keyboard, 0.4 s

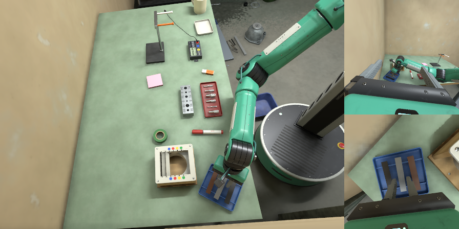R 121 837 151, -13 96 -23, -86 0 51, 28. L 476 485 157, -99 7 12, 13 6 99, 110. Camera 865, -8 88 47, 100 9 0

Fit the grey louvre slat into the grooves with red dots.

R> f5 s1
